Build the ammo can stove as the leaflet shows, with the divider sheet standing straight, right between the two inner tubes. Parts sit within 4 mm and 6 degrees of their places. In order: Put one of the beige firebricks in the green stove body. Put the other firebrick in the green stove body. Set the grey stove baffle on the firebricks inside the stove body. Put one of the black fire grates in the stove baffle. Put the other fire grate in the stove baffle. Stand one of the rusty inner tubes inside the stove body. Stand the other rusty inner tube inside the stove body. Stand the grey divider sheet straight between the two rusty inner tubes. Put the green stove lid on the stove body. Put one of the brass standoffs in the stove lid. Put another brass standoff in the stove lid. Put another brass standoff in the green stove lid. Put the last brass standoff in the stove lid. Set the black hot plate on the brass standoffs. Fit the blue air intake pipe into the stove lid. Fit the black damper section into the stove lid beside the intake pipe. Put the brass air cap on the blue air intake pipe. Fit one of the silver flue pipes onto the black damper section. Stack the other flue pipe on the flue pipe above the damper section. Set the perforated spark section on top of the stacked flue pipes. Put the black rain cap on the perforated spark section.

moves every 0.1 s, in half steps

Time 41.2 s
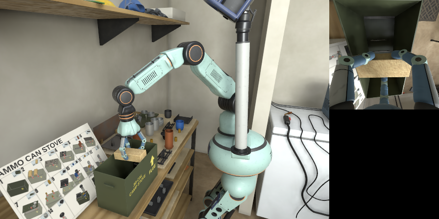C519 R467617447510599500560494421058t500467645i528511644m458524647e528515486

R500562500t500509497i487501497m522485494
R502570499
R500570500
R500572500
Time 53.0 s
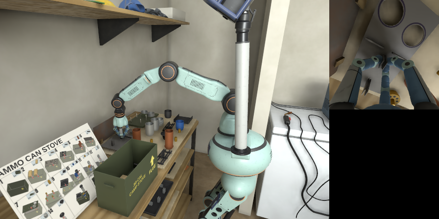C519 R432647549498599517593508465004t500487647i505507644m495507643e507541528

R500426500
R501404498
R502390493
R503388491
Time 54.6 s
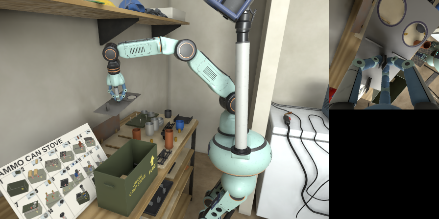C519 R440576511502597522594506466004t500487647i505507644m495507643e525513509

R523488397503502497500
R523490397503500495500
R522492393503500495500
R521494396503500495500
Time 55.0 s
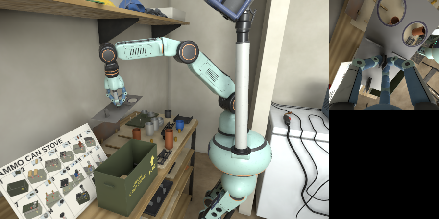C519 R445575488506597525594504466004t500487647i505507644m495507643e525514499

R521496396503500495500
R523504395
R521518397503500497500
R521534404503502495500
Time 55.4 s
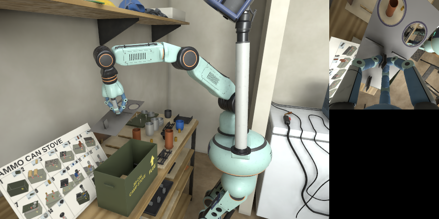C519 R450578465509596528594502466004t500487647i505507644m495507643e523520487

R516554416
R513568431501500498500
R511578453
R506578471
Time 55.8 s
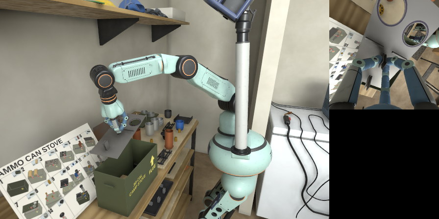C519 R452594452511595529594500466004t500487647i505507644m495507643e521528478

R503560489500500500500
R501540496
R500516500
hold
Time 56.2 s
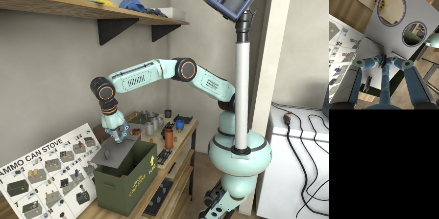C519 R452602451511595530594500465004t500487647i505507644m495507643e520531476

R502494499
R502496499
hold
hold
hold
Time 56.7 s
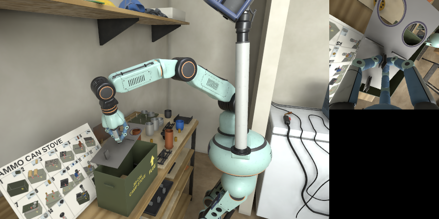C519 R452602451511595529594500465004t500487647i505507644m495507643e520530476

R514492485496500499500
R529490470493502498500
R537488464491502497500
R538488461489502497500
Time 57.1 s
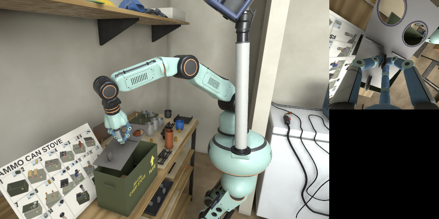C519 R458601446512596525593497465004t500487647i505507643m495507643e523527476

R535490464489502497500
R531492470491502497500
R518500482
R507508494
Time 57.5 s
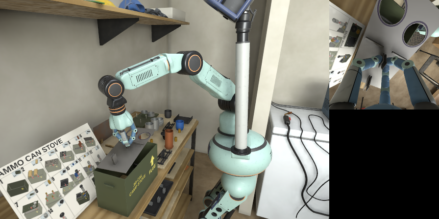C519 R464601439514597519593493464004t500487647i505507644m495507643e526524475

R502512499
R500512500
R496512501498500501500
R494512502
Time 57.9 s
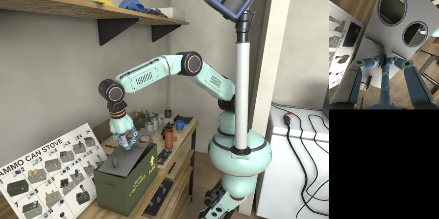C519 R464605439514597518593493464004t500487647i505507643m495507643e525524475

R497512503
R498514501
R500514500
R502514499
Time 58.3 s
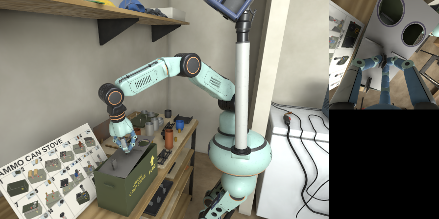C519 R463609439515597518593493464004t500487647i505507644m495507643e524526475

R502506499
R500500500
R500496500
hold
hold
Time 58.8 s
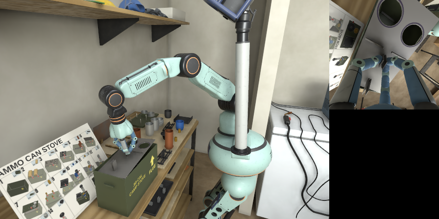C519 R463610439515597518593493464004t500487647i505507644m495507643e524526475

R500482500
R500470500
R502464499
R502464501502500499500
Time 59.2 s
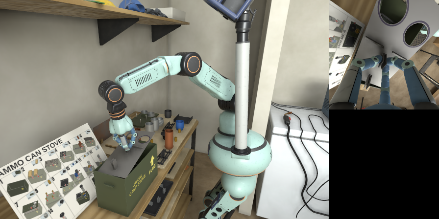C519 R463605439514597518593493464004t500487647i505507643m495507643e525525475

R497466505
R490470509502500501500
R479482521504500501500
R470494532506500500500
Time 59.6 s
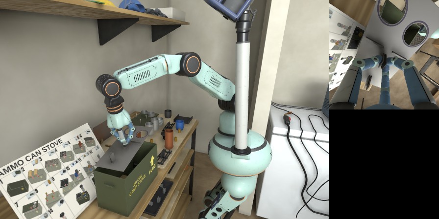C519 R460600442514597521593494464004t500487647i505507644m495507643e524525476

R465502538508500500500
R465502536509500502500
R469502530509500502500
R478500523506500500500
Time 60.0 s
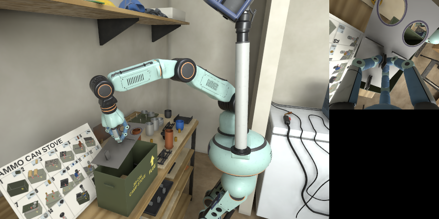C519 R453601450514595527593496463004t500487647i505507644m495507643e519531476

R488498514
hold
R502496499
hold
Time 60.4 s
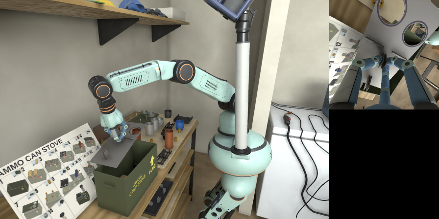C519 R452602451514595527593497463004t500487647i505507643m495507643e518533477

hold
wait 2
R513494488496500501500
R526492475494500500500
R534490469492500500500
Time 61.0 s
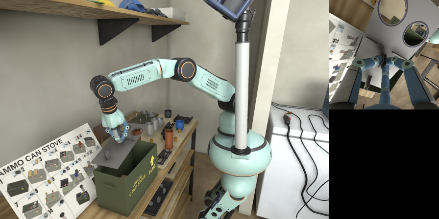C519 R454601448514596525593496463004t500487647i505507643m495507643e520530477

R536490466492500500500
R537490464492500500500
R534492467491502498500
R524496476492502500500
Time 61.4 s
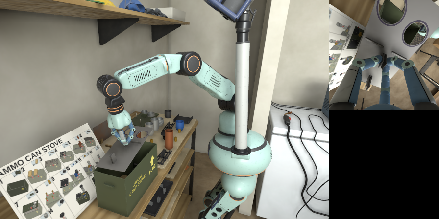C519 R462600441514597519593493463004t500487647i505507643m495507643e525524476

R512502486
R505508494
R502510499499500498500
R501512502
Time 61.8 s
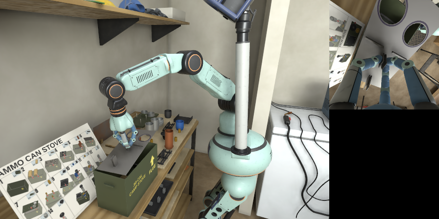C519 R464603439514597517593493463004t500487647i505507643m495507643e526523476

R499510502
R497510503
R496510501
R498510501
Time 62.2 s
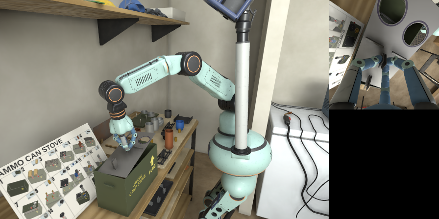C519 R463606439515597517593492463004t500487647i505507643m495507643e525525476

R500512500
R500514500
R500512500
R500504500
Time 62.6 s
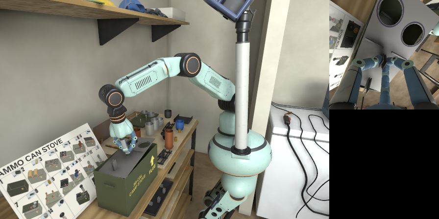C519 R463610439515597517593492463004t500487647i505507644m495507643e524526475

R500498500
hold
hold
hold
R502484499
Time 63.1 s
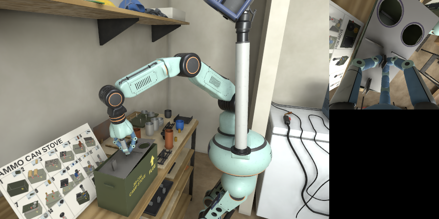C519 R463610439515597517593492463004t500487647i505507644m495507643e524526475

R502470499
R500462500
R501464502
R497466505
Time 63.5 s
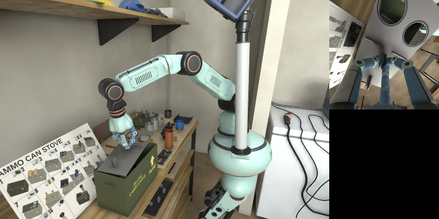C519 R463603439515597517593493463004t500487647i505507644m495507643e525524476

R491470511502500501500
R479480521506500500500
R469494530508500500500
R465502536509500502500
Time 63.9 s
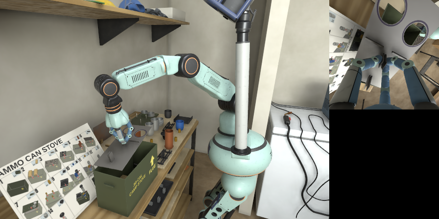C519 R458601444514597522593494463004t500487647i505507644m495507643e523526476

R465502536509500502500
R472502531506500500500
R478500523504500501500
R488498514504500501500
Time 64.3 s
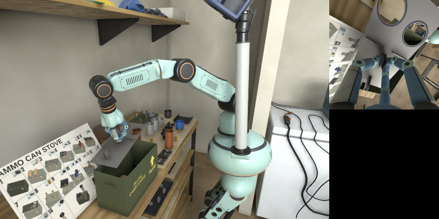C519 R452602451514596526593496463004t500487647i505507644m495507643e519532477

hold
hold
hold
hold
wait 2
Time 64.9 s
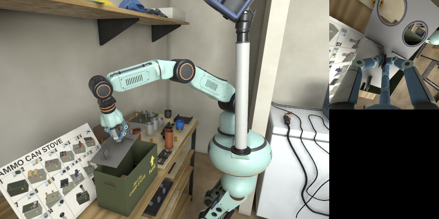C519 R452602451514595527593497463004t500487647i505507644m495507643e519532477

R513494488496500499500
R526492475492500500500
R534488467490500501500
R536490466490500501500
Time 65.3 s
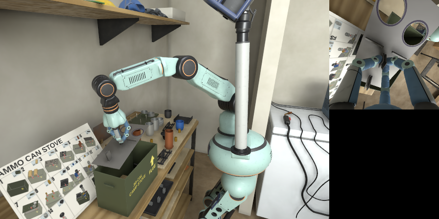C519 R456601446514597522593495463004t500487647i505507644m495507643e522528477

R538490466490500501500
R534492469491500498500
R524496476493500498500
R512502486
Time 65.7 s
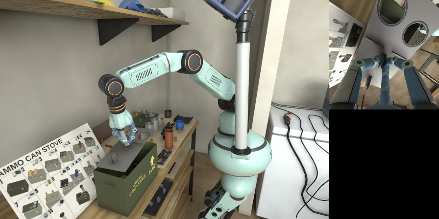C519 R463601440514598516593492463004t500487647i505507643m495507643e526522477

R505508494498500501500
R502510499
R501510502
R498510501
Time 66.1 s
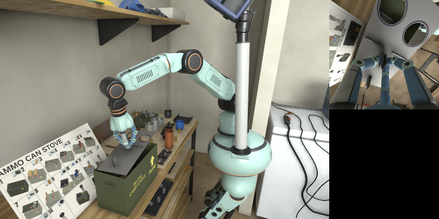C519 R464603439514598515593492463004t500487647i505507643m495507643e526522477

R496510501
R496510501
R499510502
R501512502
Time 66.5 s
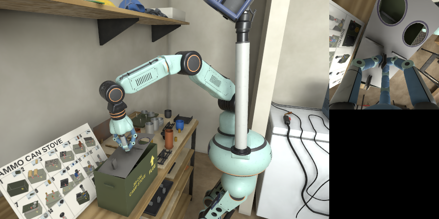C519 R463607439514598515593492463004t500487647i505507644m495507643e525524476

R500512500
R500512500
R500506500
hold
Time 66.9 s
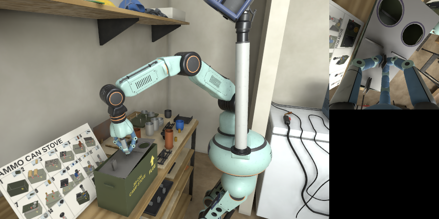C519 R463610439514598515593492463004t500487647i505507644m495507643e524525476

hold
hold
hold
R500484500
R500470500
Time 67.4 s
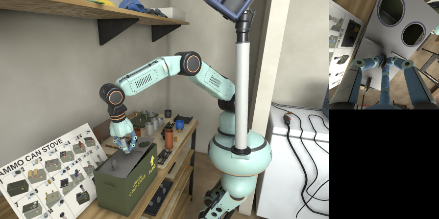C519 R463608439514598515593492463004t500487647i505507643m495507643e524524476

R502462499
R502464501
R495466506
R489470512502500499500
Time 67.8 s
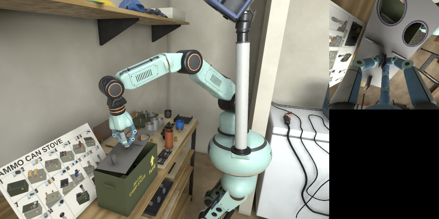C519 R462601440514598515593492463004t500487647i505507643m495507643e525523477

R480482523504500501500
R470494532506500500500
R465500536508502500500
R465504536508500500500
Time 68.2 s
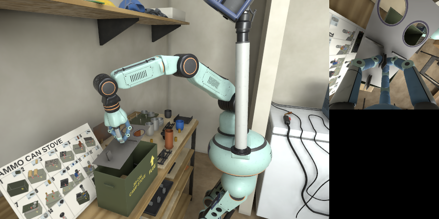C519 R456601447515597520592494462004t500487647i505507643m495507643e522527478

R472504531506500500500
R478502525504500501500
R487498512
R497496503
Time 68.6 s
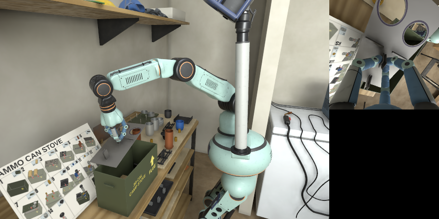C519 R452602451514596523593495463004t500487647i505507643m495507643e519531478

hold
hold
hold
hold
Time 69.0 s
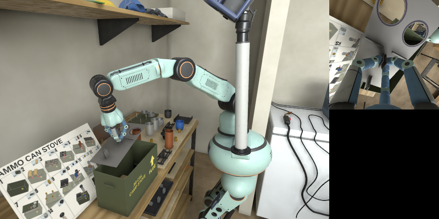C519 R452602451514596523593495463004t500487647i505507643m495507643e519531478

hold
R500482500
R503472497
R512474486499500498500
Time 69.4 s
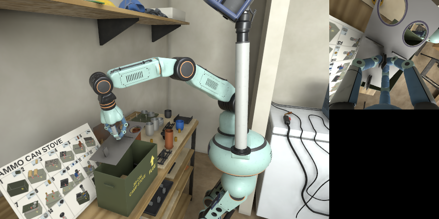C519 R452599451514596523593495463004t500487647i505507643m495507643e519530478

R524482474499502496500
R528488467499502496500
R531490465499500496500
R531492465497500497500
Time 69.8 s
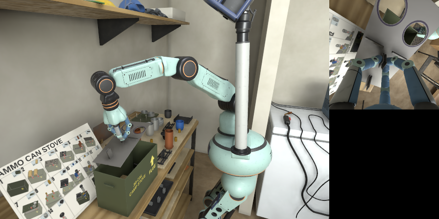C519 R458597443517596522592492462004t500487647i505507643m495507643e521529476

R529494466497502497500
R524498474499502496500
R516502483
R508506491
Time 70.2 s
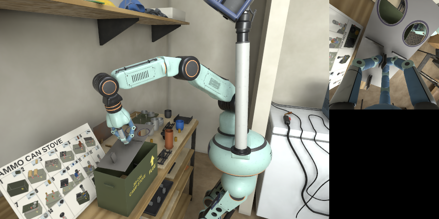C519 R463598438519596521592490461004t500487647i505507643m495507643e523529473

R501510498498500499500
R500510500
R501510502
R501506502
